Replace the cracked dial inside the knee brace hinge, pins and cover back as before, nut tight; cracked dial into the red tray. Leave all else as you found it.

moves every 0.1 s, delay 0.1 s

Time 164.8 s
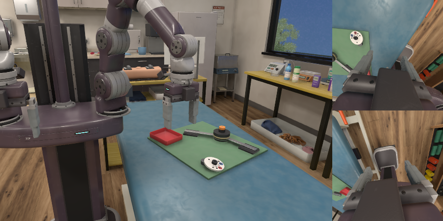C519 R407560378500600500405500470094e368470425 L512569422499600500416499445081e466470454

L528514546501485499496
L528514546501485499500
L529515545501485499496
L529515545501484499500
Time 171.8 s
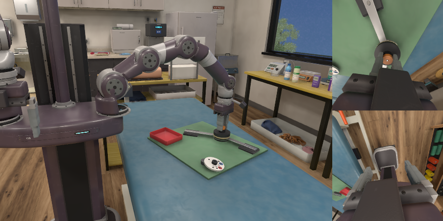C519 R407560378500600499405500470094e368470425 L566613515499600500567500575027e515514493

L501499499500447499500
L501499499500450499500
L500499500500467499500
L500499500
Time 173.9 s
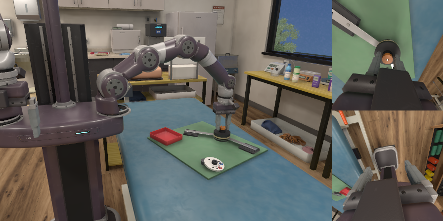C519 R407560378500600499405500470094e368470425 L566613515500600500600500506038e515513493

L499498499500557500500
L499499500500557500500
L499499500501557500500
L499499500501556500500
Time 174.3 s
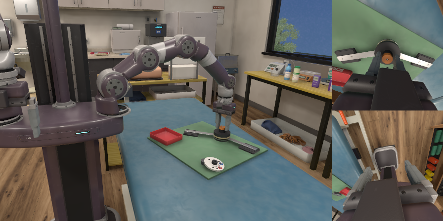C519 R407560378500600499405500470094e368470425 L566613515500600500571500430038e515513493

L500498500501556500500
L500498500500557500500
L499498500500557500500
L499498500501557500500
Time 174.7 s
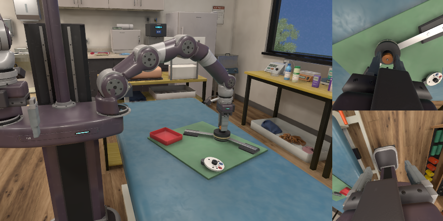C519 R407560378500600499405500470094e368470425 L566613515500600500498500400038e515513493

L500498500501557500500
Re500501500 L500499499501557500500e503498501
L499499499500556500500
L499499500500556500500
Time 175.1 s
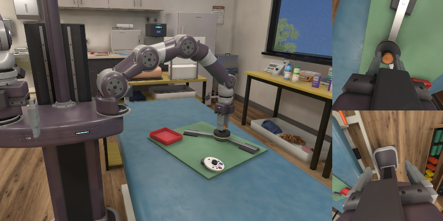C519 R407560378500600499405500470094e368470425 L567612515500600500425500434038e515513493

L499498500501557500500
L499498500501557499500
L499498499500557500500
L499499500500557500500
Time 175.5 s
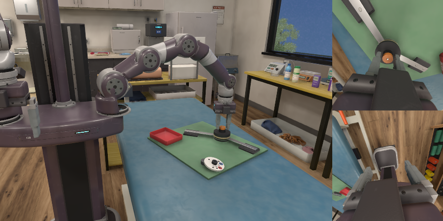C519 R407560378500600499405500470094e368470425 L567612515500600500400500509038e515512493

L500499500501557500500
L500498500501544499500
L499498499500522500500
L499499500500506500500
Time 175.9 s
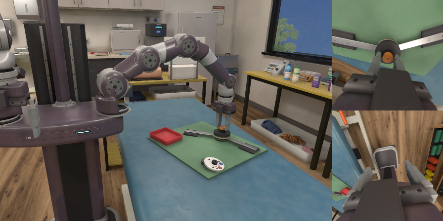C519 R407560378500600499405500470094e368470425 L567612515500600500435500576038e515512493

hold
L499499500500500500486
hold
hold
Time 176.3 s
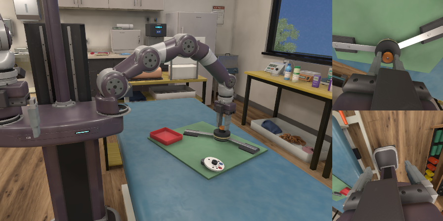C519 R407560378500600499405500470094e368470425 L567612515500600500439500579029e515512493

hold
L499499499500500500493
L499499499500500500504
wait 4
L499500500500498500500
L499501500500492500500
L499502500500474500500
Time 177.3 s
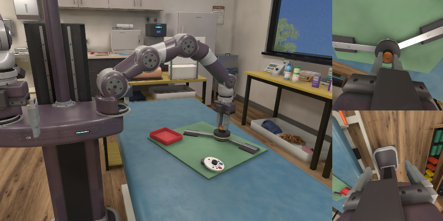C519 R407560378500600499405500470094e368470425 L567612515500600500437500578028e515512493

L499502500499455500500
L499503499499445500500
L500503499499443500500
L500504499500443500500
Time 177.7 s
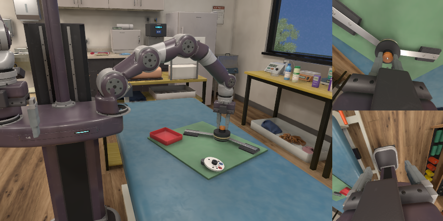C519 R407560378500600499405500470094e368470425 L566612515500600500403500526028e515513493

L500504499500443500500
L500504499500443499500
L501504499499443499500
L501504499499443500500
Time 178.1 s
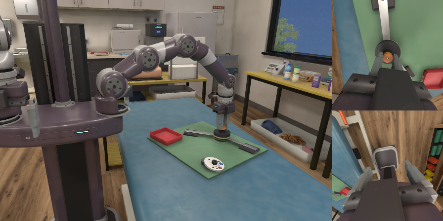C519 R407560378500600499405500470094e368470425 L566612515500600501415500447028e515513493

L501504499499443500500
L501504500500443500500
L501504500500443499500
L501504500499443499500
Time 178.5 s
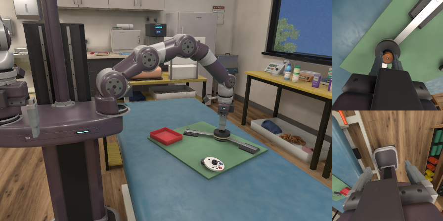C519 R407560378500600499405500470094e368470425 L566612515499600500480500402028e515513493

L501503500499443499500
L501503500499443500500
L500502500500443500500
L500502500500443500500
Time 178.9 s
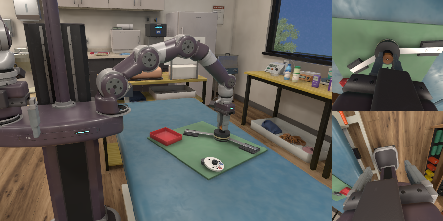C519 R407560378500600499405500470094e368470425 L566612515500600500558500418027e515513493

L500502500500442500500
L500502500500443499500
L500502500499443499500
L500502500499443499500
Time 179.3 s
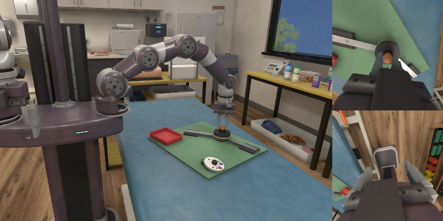C519 R407560378500600499405500470094e368470425 L566612515500600500599500486027e515513493

L500502500500443499500
L500501500500443500500
L500501500500443500500
L500500500500443499500
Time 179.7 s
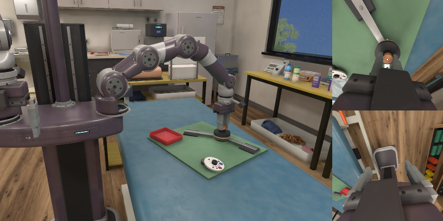C519 R407560378500600499405500470094e368470425 L566612515499600500578500563027e515513493

L500500500500443499500
L500499500499443499500
L500499500499446499500
L500499500500465500500
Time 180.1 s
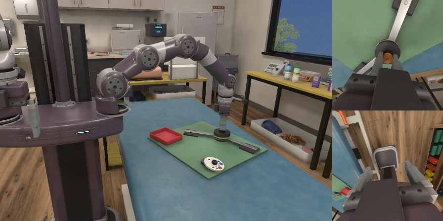C519 R407560378500600499405500470094e368470425 L566612515500600500508500600027e515513493

L500499500500487500500
hold
hold
L500499500500500499511
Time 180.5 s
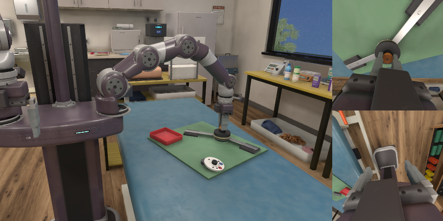C519 R407560378500600499405500470094e368470425 L567612515500600500487500599027e515513493

hold
hold
hold
L498499500500512500500
L499499500500534500500
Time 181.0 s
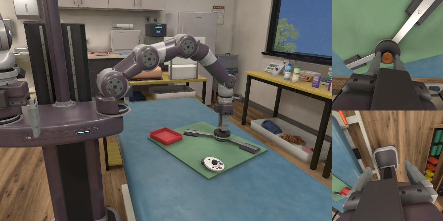C519 R407560378500600499405500470094e368470425 L567612515500600500487500599038e515513493

L499499500500550500500
L499499500501556500500
L499498500501557500500
L499498499500557500500
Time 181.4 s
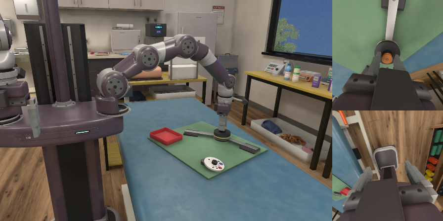C519 R407560378500600499405500470094e368470425 L567612515500600500547500588038e515513493

L499498499500557500500
L500499500501557500500
L500499500501557500500
L499499500500557500500
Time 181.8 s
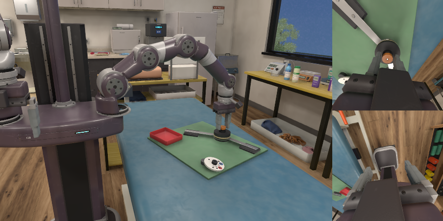C519 R407560378500600499405500470094e368470425 L567612515500600500597500525038e514513493

L499499500500557500500
L499499500501557500500
L499499499501557500500
L499498499500556500500
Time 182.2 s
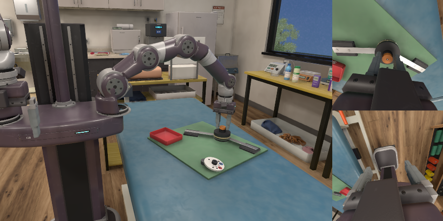C519 R407560378500600499405500470094e368470425 L567612515500600500584500446038e514513493

L499498500500556500500
L499499500501557500500
L499499500501557500500
L500499500501557500500
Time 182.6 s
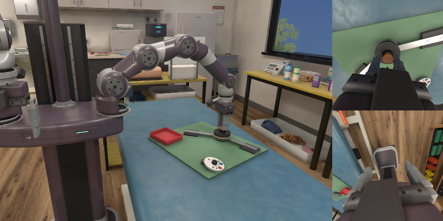C519 R407560378500600499405500470094e368470425 L567612515500600500518500402038e514513493

L500498500501557500500
L499499499500557500500
L499499499500557500500
L499499500501557500500
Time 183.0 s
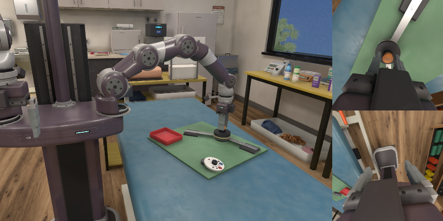C519 R407560378500600499405500470094e368470425 L567612515500600500440500420038e514513493

L499498500501557500500
L499498500501556500500
L499499500500556500500
L499499499500557500500
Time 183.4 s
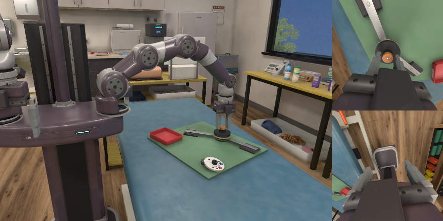C519 R407560378500600499405500470094e368470425 L567612515500600500401500489038e514513493

L499499500500557500500
L499499500501557499500
L499499500501544499500
L499499499500523500500
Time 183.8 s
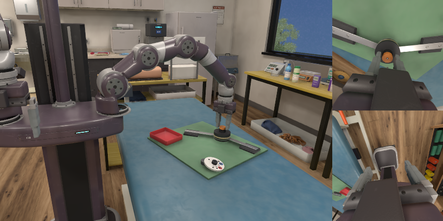C519 R407560378500600499405500470094e368470425 L567612515500600500425500566038e514513493

hold
hold
L499499500500499500486
hold
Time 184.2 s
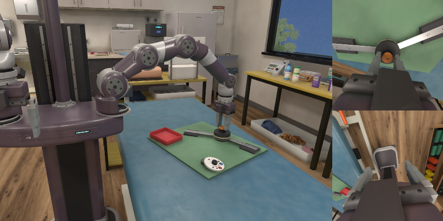C519 R407560378500600499405500470094e368470425 L567612515500600500440500580038e514513493

hold
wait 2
L500498500500500500494
hold
hold
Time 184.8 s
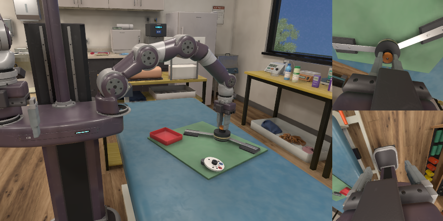C519 R407560378500600499405500470094e368470425 L567612515500600500439500579028e514513493

hold
hold
hold
L498497499
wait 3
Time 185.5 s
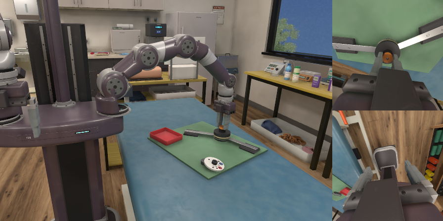C519 R407560378500600499405500470094e368470425 L566611515500600500439500579028e514513493

hold
L499499500500498499500
L499500500500492499500
L499500499500474500500
L499500499500456500500
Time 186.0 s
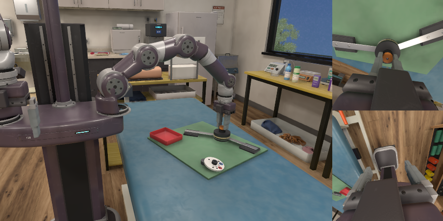C519 R407560378500600499405500470094e368470425 L566612515500600500432500573028e514513493

L499500499499446500500
L499501499499444500500
L500501499499443500500
L500501499499444500500
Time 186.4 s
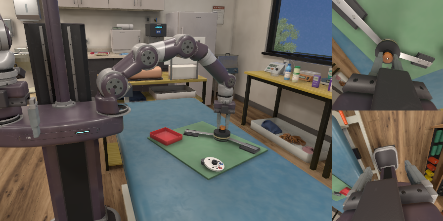C519 R407560378500600499405500470094e368470425 L566612515500600500400500506028e514513493

L500501499499443500500
L500501500500443500500
L500501500500443500500
L500501499499444499500
